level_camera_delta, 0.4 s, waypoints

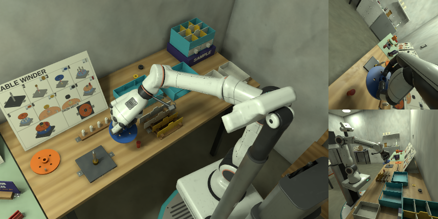R -101 998 713, -24 96 11, -72 -10 -69, 8, tips 25 45 154, 26 84 156, 9 64 89, -15 61 79, -31 60 72. Base. Camera 1913, 6 77 64, 100 -7 0

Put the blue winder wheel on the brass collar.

R387510407485468464492t501510496i502489495m500500500r500500500l501500500 B500500500
